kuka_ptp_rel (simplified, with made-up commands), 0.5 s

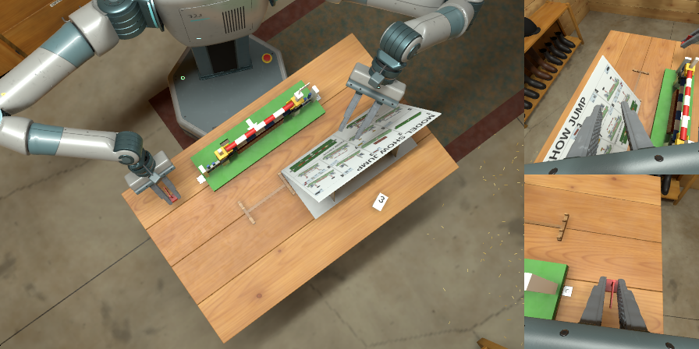R joints 104 63 -115 137 -122 60 61, 539 -259 922, 47 19 -87, 38 -93 0, 19. L joints 76 66 -38 133 -85 86 26, 510 262 1152, 49 -41 -77, -65 -76 0, 34. Torso joints 668. Base. Camera 727 -33 2292, -14 4 -99, 24 97 1

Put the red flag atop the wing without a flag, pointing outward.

R: PTP_REL {A1 7.67, A2 -4.88, A3 5.43, A4 -5.47, A5 36.53, A6 -4.07, A7 -51.93}
R: GRIP(0.0)
L: PTP_REL {A1 0.07, A2 -0.07, A3 0.02, A4 -0.09, A5 0.04, A6 0.10, A7 -0.01}
